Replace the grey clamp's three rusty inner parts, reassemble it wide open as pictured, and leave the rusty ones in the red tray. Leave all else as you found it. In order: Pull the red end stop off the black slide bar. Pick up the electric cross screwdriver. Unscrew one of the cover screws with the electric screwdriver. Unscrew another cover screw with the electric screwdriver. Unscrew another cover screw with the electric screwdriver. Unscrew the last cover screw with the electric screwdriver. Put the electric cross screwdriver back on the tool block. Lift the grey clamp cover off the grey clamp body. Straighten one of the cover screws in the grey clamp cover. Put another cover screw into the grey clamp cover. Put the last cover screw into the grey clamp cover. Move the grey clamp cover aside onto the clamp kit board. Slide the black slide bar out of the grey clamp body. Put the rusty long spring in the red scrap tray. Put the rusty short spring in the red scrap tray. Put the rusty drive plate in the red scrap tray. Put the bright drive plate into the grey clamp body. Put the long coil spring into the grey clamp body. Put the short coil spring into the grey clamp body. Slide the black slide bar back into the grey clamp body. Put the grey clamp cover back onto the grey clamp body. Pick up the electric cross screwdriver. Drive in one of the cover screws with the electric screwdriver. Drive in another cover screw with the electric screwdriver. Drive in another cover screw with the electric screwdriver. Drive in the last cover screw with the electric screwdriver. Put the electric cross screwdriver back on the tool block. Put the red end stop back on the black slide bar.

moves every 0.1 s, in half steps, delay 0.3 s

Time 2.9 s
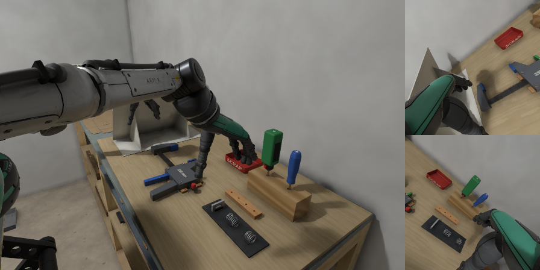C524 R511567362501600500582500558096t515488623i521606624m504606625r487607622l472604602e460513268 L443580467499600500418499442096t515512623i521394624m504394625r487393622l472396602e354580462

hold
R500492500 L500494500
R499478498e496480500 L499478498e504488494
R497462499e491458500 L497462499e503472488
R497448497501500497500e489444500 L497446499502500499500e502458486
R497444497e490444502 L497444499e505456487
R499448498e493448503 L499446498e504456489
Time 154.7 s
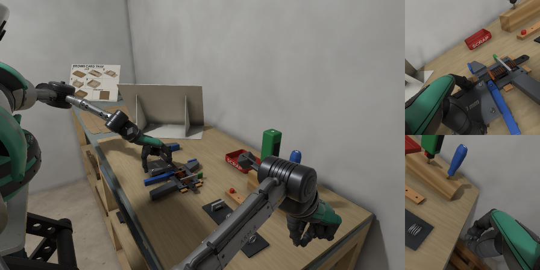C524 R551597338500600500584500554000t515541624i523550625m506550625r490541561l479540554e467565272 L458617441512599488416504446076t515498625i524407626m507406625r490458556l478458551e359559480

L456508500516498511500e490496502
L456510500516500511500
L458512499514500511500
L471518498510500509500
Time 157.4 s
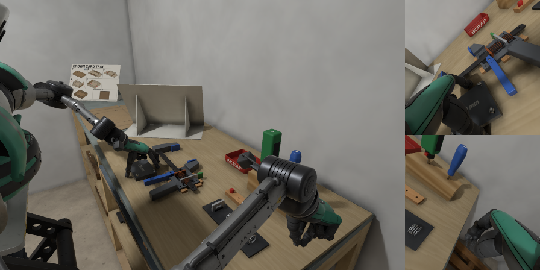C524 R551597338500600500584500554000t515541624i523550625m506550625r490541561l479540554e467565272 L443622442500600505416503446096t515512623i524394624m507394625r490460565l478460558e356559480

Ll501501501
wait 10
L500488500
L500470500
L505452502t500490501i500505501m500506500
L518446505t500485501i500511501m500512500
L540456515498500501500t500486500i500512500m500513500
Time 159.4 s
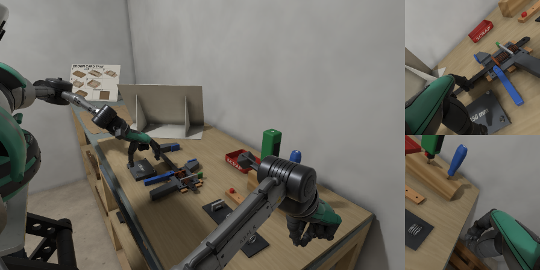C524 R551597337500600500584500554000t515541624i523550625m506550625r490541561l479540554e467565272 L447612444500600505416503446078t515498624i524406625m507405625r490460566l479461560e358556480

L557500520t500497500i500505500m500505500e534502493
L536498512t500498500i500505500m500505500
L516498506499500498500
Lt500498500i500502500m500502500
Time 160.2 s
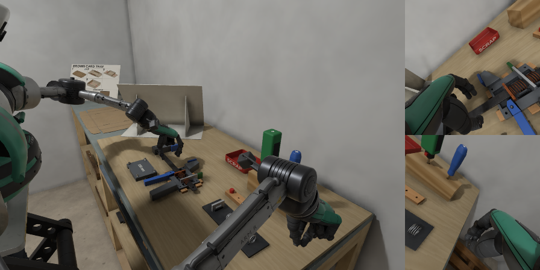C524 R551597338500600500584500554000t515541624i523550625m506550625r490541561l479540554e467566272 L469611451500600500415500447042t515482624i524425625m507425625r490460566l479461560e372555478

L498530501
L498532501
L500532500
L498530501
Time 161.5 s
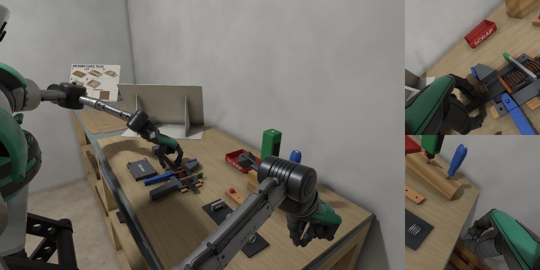C524 R551597338500600500584500554000t515541624i523550625m506550625r490541561l479540554e467566272 L469621451500600500415500447038t515480624i524427625m507427625r490460566l478461560e372559478

Lt502478492i498511496m499511495r500500497l501500497
Lt504466485i498519493m499518492l501500497
Lt504467484i498518493m500518492r500500497l501499497
Li498518493r500500497l501499497
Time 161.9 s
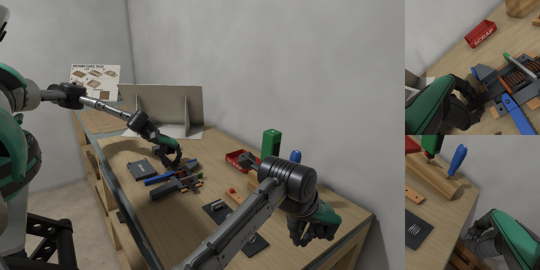C524 R551597338500600500584500554000t515541624i523550625m506550625r490541561l479540554e467566272 L469621452500600500415500447021t515471624i523435625m506435625r490460566l478461559e372559478

Lr500500497
Lt503470486i497516494m498516493r500500497l500500498
Lt502474488i497514495m497514494r500500497l500500498
Lt502477491i497513496m497512495l500500498
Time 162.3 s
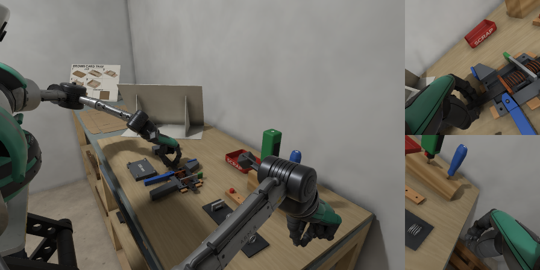C524 R551597338500600500584500554000t515541624i523550625m506550625r490541561l479540554e467566272 L469621452500600500415500447013t516466623i524438624m508438624r490460562l479460556e372559478

Lt502479492i498511496m499511495r500499498l500499498
Lt502481493i498511497
Lt502482494i498510497m500510496
L494498507t502483494i498509497m499509496r499499499l500499499
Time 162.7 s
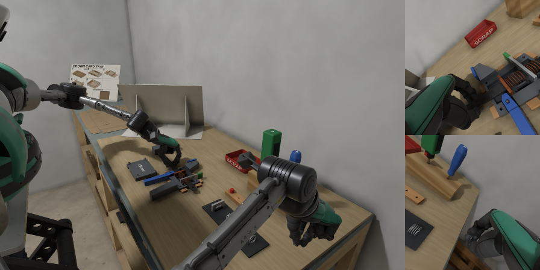C524 R551597338500600500584500554000t515541624i523550625m506550625r490541561l479540554e467566272 L469621452501600500415500447013t516466623i524438625m506438625r490460558l479460553e372559478

L487498519t501484494
L481500530r500499499
L478500534t501483494i499509497r500498499
L478498534t502481493i499510497m499510496
L478498534t502479492i499511496
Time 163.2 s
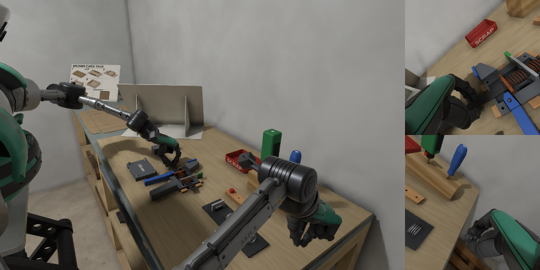C524 R551597337500600500584500554000t515541624i523550625m506550625r490541561l479540554e467566272 L468621453500600500415500447014t516467623i523438625m506438625r490459557l478458551e370559478

L478500534t502478492i499512496m500512495e472486506
L478500534
L478498534
L478500534t501479493i498511497m499511496
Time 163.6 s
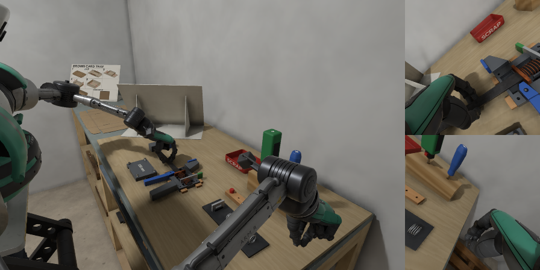C524 R551597338500600500584500554000t515541624i523550625m506550625r490541561l479540554e467566272 L464621460500600500415500447014t516467623i523438625m506438625r490457556l478458551e364558480

L480500533t501481493
L480500533t501482494i498510497m499510496
L478500534t501484494i498509497m499509496
L476500535t500486496i498508498m499508497
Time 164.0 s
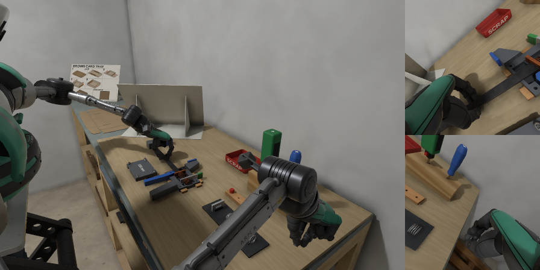C524 R551597338500600500584500554000t515541624i523550625m506550625r490541561l479540554e467565272 L459621467501600500415500447013t516467623i524438625m507438625r490457556l478458551e358556480

L478500534t500487496i499507498m499507497
L480500533t500488496
L485500524i499506498m500506498
Lt500489497
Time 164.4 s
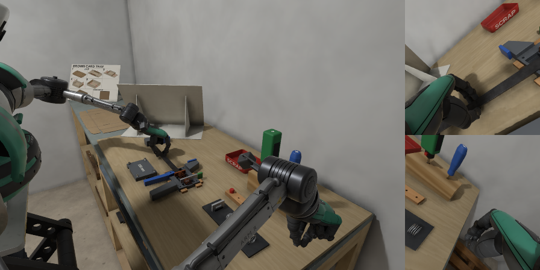C524 R551597337500600500584500554000t515541624i523550625m506550625r490541561l479540554e467565272 L455621474501600500415500447014t516467624i524438625m506438625r490457556l478458551e352554481

L497500503t500488497
Lt500487496
Lm499507497
Lt500493498i500503499m500503499
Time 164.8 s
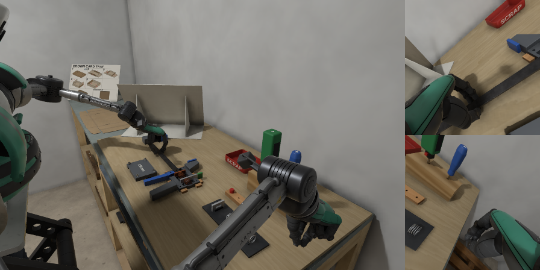C524 R551597338500600500584500554000t515541624i523550625m506550625r490541561l479540554e467565272 L452621478501600499415500447014t516468624i524438625m506438625r490457556l478458551e348553481

Lt500501500i500501500m501500500
Li500499500m500499500
Lt500502500i500498500m500498500
Lt500502500i500498500m500498500
Lt500503500i500497500m500497500
Lt499507500i500493500m500493500r500501504l500501503
hold
Lr500502507l501502506
Lr500500504
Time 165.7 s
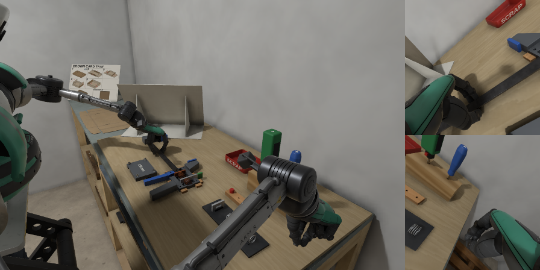C524 R551597338500600500584500554000t515541624i523550625m506550625r490541561l479540554e467565272 L452621479500600500415500447021t516471624i524435626m507435626r490457556l478458551e348553481

Lr500499503l500500503
Lr500500502l500500502
hold
hold
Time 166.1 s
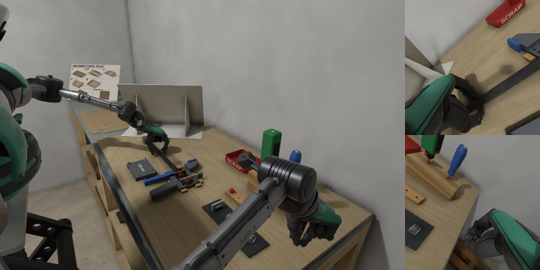C524 R551597338500600500584500554000t515541624i523550625m506550625r490541561l479540554e467565272 L452621479500600500415500447033t515477624i524429626m507429626r490459563l479460557e348553481

Lr500501501l500500501
hold
L500488500r500501501
L500466500
L500452500
L500450500501500502500
L500462500
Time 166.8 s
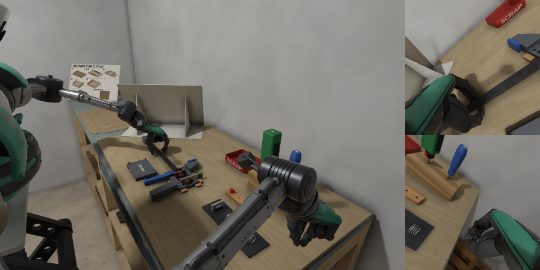C524 R551597338500600500584500554000t515541624i523550625m506550625r490541561l479540554e467565272 L452620479500600500415500447033t515477624i524429626m507429626r490460565l478460559e348553481

hold
L499496498500500500500
L500500500
hold
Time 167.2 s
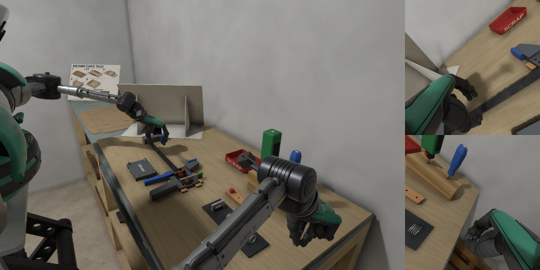C524 R551597338500600500584500554000t515541624i523550625m506550625r490541561l479540554e467565272 L452611479500600500415500447033t515477624i524429626m507429626r490460566l478460559e347551481

Lt500502500i500498500
Lt499509502i498490502m499509495
Lt499521502i496478501m498522478
Lt500528500i494473499m499526459
Lt500525497i494477496m501517461
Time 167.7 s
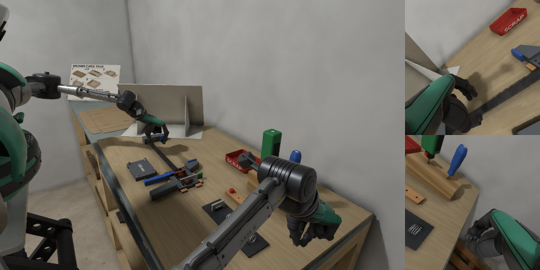C524 R551597338500600500584500554000t515541624i523550625m506550625r490541561l479540554e467565272 L452610479500600500415500447034t515477624i524428626m507429626r490460566l478460559e347551481

Lt501515497
Li497496498m501500489
hold
Lm500499497
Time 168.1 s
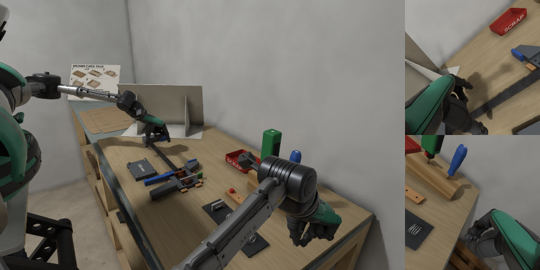C524 R551597338500600500584500554000t515541624i523550625m506550625r490541561l479540554e467565272 L452610479500600500415500447063t515506625i518399625m506457586r490460566l478460559e347551481

L505500491t500494501i500505500e507494501
L516500473t500488501i500510500
L531498451t500486501i500509500
L542500433t500488496i500505498
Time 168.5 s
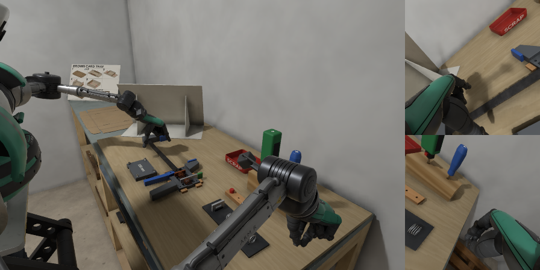C524 R551597338500600500584500554000t515541624i523550625m506550625r490541561l479540554e467565272 L452610479500600500415500447070t515512623i515399625m506456575r490460566l478460559e347551481

L550500421t500489490i500507490
L552500415498500501500t500488483i500511483e577514492
L554500415t500490486i501510484e582510488
L554498415t501489492i502509492e584510482
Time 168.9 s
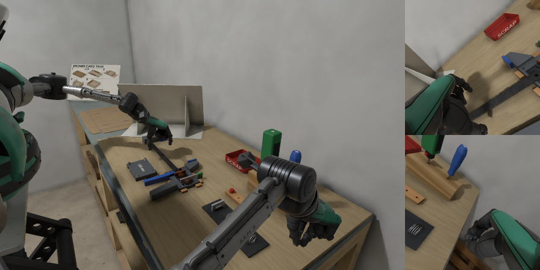C524 R551597338500600500584500554000t515541624i523550625m506550625r490541561l479540554e467565272 L458610470500600500415500447048t516497624i515410626m506456575r490460566l478460559e355552481

L554498415t501489498i502510498e585512475
L554500415t500497499i500503499m500500499e585512469
L551500418500500500500t500492497i501508496m500500497r500500498l501500499e580510464
L547502424t500501500i500503500m500501500r500500501l501501500e573508463
